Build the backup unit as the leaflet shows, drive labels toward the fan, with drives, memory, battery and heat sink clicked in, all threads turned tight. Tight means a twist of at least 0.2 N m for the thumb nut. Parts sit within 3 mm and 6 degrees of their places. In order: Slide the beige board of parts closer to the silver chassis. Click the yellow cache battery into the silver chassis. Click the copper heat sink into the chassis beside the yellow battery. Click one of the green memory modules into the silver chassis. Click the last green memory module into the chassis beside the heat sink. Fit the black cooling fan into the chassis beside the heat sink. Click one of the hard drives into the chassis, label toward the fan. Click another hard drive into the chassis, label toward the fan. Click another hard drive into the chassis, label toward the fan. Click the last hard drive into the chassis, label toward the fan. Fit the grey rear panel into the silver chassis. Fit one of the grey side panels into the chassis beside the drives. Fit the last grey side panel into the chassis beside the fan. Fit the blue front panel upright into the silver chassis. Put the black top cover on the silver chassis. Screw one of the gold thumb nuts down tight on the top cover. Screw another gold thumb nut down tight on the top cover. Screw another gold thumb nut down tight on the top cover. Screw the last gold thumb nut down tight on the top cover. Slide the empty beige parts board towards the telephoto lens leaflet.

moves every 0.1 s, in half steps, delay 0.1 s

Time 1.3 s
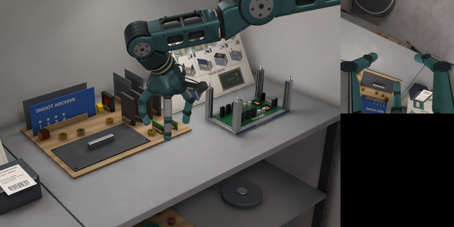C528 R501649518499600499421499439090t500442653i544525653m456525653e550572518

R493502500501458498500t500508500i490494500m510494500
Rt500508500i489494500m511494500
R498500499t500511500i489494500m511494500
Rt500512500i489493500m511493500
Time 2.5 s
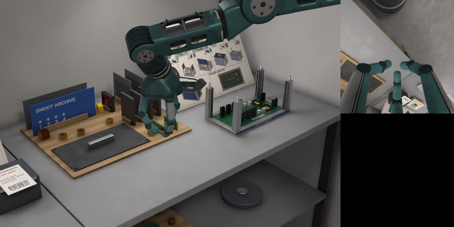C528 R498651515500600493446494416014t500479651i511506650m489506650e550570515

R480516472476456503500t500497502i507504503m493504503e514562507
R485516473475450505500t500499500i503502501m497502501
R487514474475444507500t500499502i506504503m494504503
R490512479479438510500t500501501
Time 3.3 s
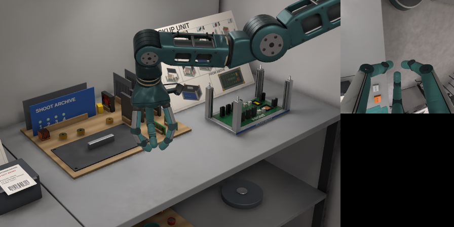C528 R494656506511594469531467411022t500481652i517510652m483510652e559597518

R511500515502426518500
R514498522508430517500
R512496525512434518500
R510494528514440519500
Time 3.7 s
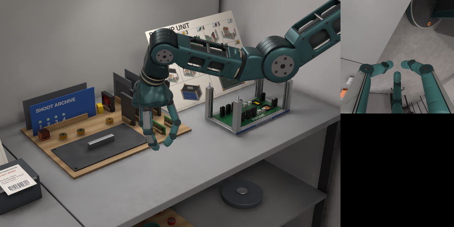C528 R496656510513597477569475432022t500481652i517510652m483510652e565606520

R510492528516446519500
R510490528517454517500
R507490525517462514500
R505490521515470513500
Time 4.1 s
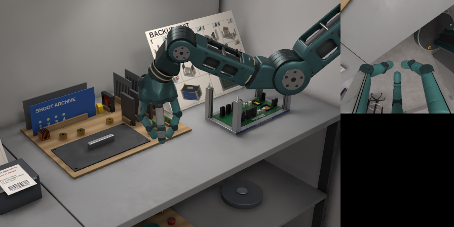C528 R498654516506600492591492460022t500481652i517510652m483510652e572615521

R503492517510478510500
R502494511508486506500
hold
R502498501502498501500
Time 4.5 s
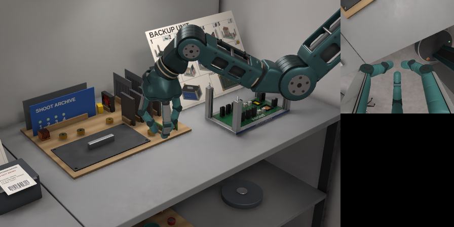C528 R498652519500600500596500473022t500481652i517510652m483510652e576619522

hold
hold
hold
B497500498
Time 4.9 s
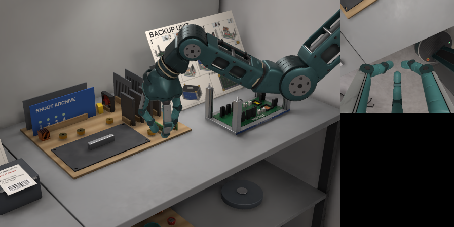C528 R498652519500600500596500474022t500481652i517510652m483510652e576619522

B489500493
B482500488
B484500489
hold
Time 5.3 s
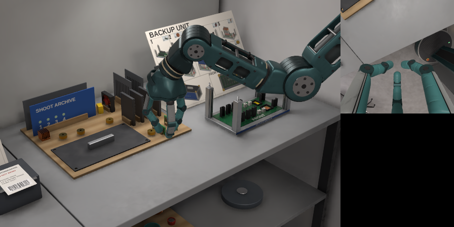C528 R502653520500600500596500471022t500481652i517510652m483510652e580619522

hold
B499500499
B498500498
B496500497
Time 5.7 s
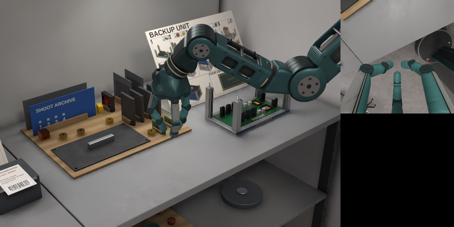C528 R503653521500600500596500471022t500481652i517510652m483510652e581619521

B495500497
R507496497 B494500496
B493500496
B493500495
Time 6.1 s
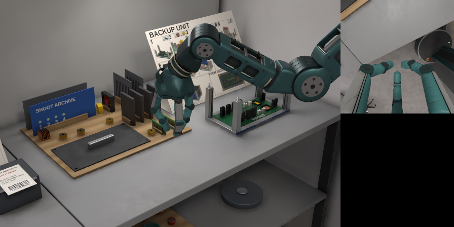C528 R506652521500600500595500470022t500481652i517510652m483510652e583619521

B492500495
B492500494
B490500493
B490500493
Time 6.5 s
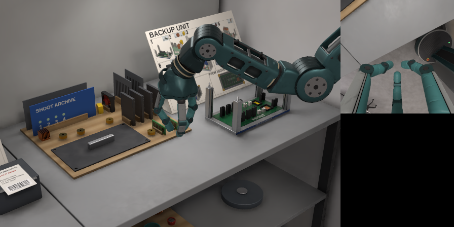C528 R509652522500600500595500468022t500481652i517510652m483510652e587619520

B489500493
B489500493
B489500492
B489500492
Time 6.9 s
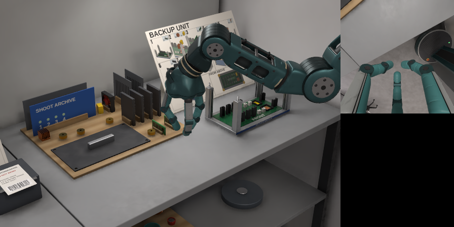C528 R512652522500600500594500467022t500481652i517510652m483510652e590619520

B489500492
B488500493
R500500500 B488500493
B489500492
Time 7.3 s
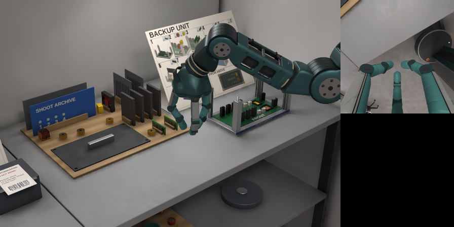C528 R517652523500600500593500465022t500481652i517510652m483510652e594619519

B489500492
B489500493
B489500493
B490500493
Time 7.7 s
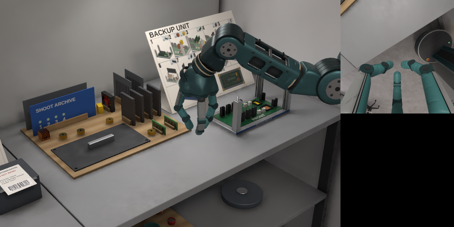C528 R520652524500600500593500463022t500481652i517510652m483510652e598619518

B491500493
B492500494
B492500495
B492500496
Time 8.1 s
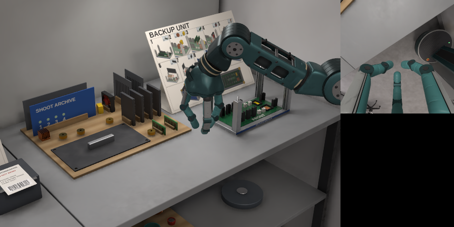C528 R524652525500600500592500461022t500481652i517510652m483510652e601619517

B493500496
B494500496
B496500497
B497500497
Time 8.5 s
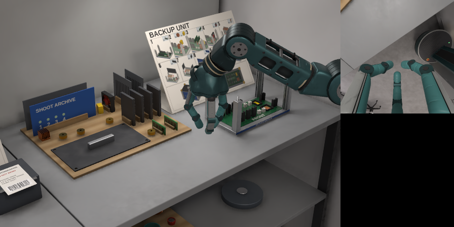C528 R526652525500600500592500460022t500481652i517510652m483510652e604619516

B497500498
hold
hold
hold
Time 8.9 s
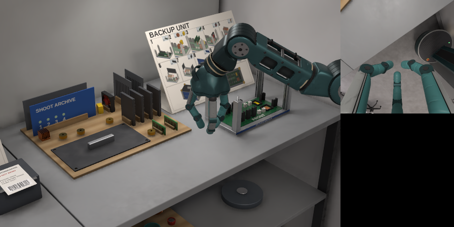C528 R527652525500600500591500459022t500481652i517510652m483510652e605619516

hold
hold
hold
hold
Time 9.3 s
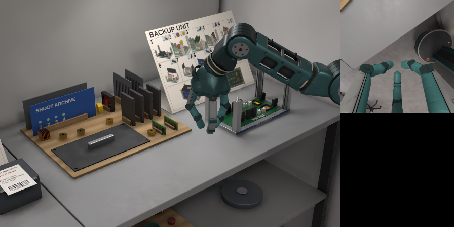C528 R527652525500600500591500459022t500481652i517510652m483510652e605619516

hold
hold
hold
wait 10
R502488508500502500500
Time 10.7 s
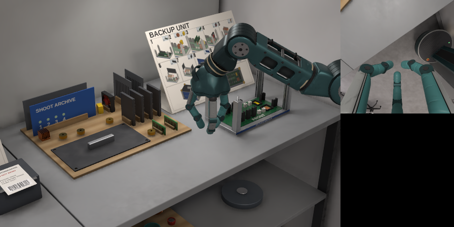C528 R527652525500600500591500459022t500481652i517510652m483510652e605619516

R505478521500504500500
R513472545500508500500
R520474567500512500500
R525480587500514500500
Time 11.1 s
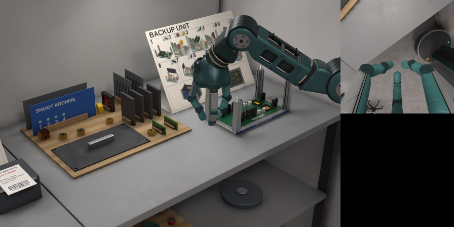C528 R529647533500600500589500455022t500481652i517510652m483510652e604619520

R528488600500516500500
R530496608500518500500
R530500608500520500500
R529506603500518500500
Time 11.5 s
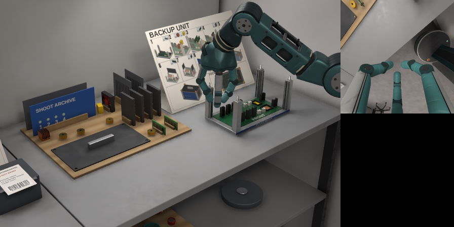C528 R534646551499600500584500445022t500481652i517510652m483510652e606619527

R526512596501516498500
R522518581501514498500
R517522563500512500500
R510524538
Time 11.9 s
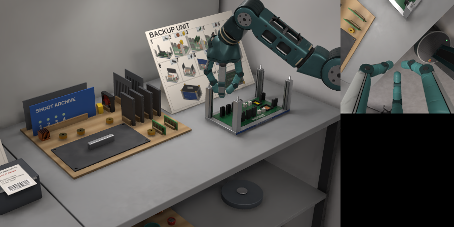C528 R539649570500600500577500436022t500481652i517510652m483510652e608619535

R506522519500504500500
R503512507
hold
hold
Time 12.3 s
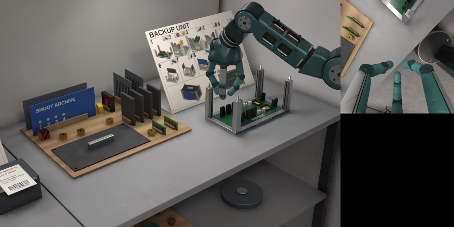C528 R540652574500600500575500434022t500481652i517510652m483510652e610619538

hold
B501500505
B502500513
B503500524
B504500534
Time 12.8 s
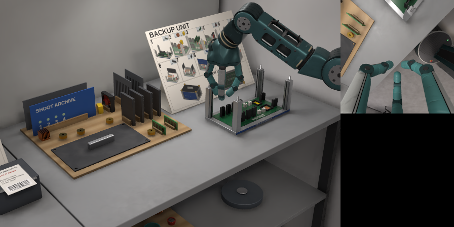C528 R538652570500600500577500437022t500481652i517510652m483510652e608619536

B505500544
R499500497 B506500553
R499500497 B507500560
R499500497 B508501567
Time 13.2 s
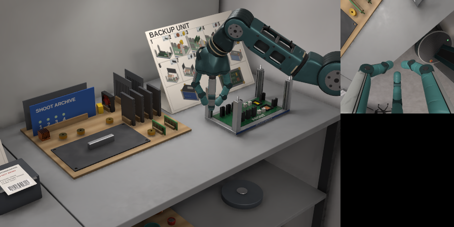C528 R529652553500600500584500446022t500481652i517510652m483510652e604619530

B508501573
B509501578
R499500497 B510501582
B510501585
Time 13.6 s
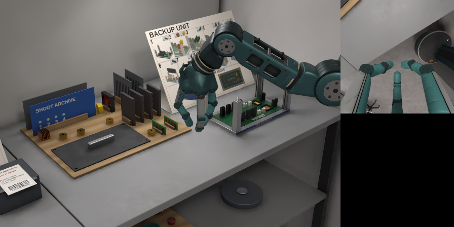C528 R519652523500600500594500465022t500481652i517510652m483510652e597619516

B510501586
R500500500502498501500 B510501586
B510501586
R500500500500500500500 B510501584
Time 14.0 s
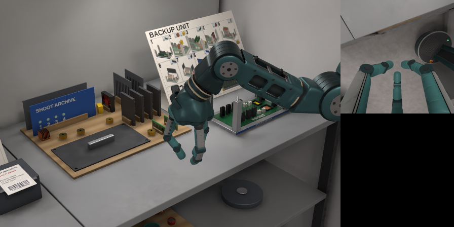C528 R515652485500600500599500490022t500481652i517510652m483510652e593619498

B510501580
B509501575
B508501569
B507501563
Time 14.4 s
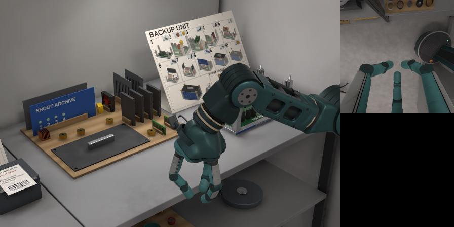C528 R519652451500600500599500512022t500481652i517510652m483510652e593619480

B506501556
R501500503 B505501547
B505501538
B504500528
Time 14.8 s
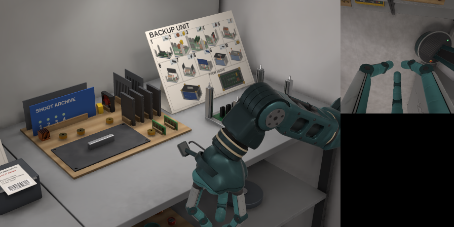C528 R527652429500600500596500527022t500481652i517510652m483510652e595619468

R499500502 B502500518
R498500503
R499498504 B503500497
B510500485
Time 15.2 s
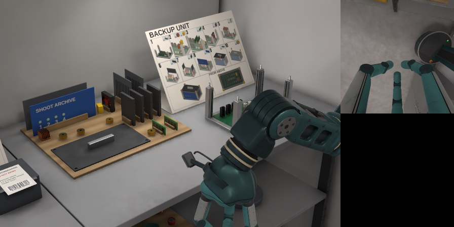C528 R530652424500600500595500531022t500481652i517510652m483510652e596619464

B518500471
R493504500 B525499457
B532499445
B538498436
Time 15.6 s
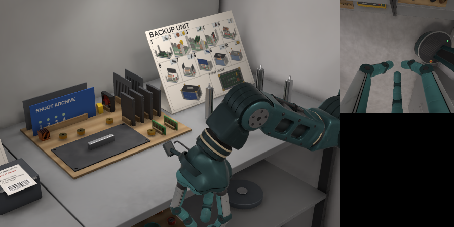C528 R516652433500600500597500523022t500481652i517510652m483510652e588619467

R498500503500502500500 B543497428
B547497421
B550496418
B552496416
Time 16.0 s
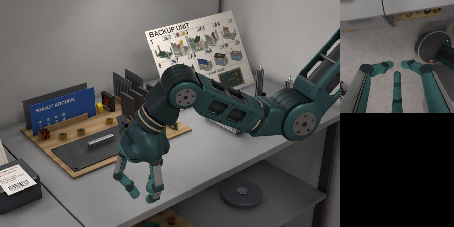C528 R488652458500600500600500502022t500481652i517510652m483510652e566619476

B552496415
B551496418
B548496421
B544496428
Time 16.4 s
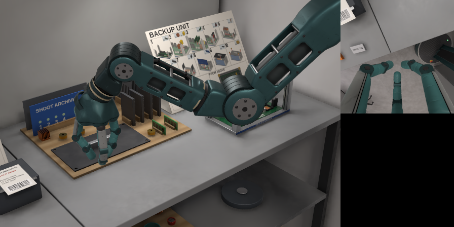C528 R461652494500600500598500479022t500481652i517510652m483510652e542619494

B539497436
B533498447
B527498458
R502498497 B520499469
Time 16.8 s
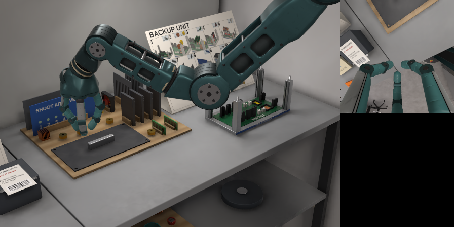C528 R447652525500600500592500462022t500481652i517510652m483510652e526619511

B513499481
R503498495
R503498495500498500500
R503498495
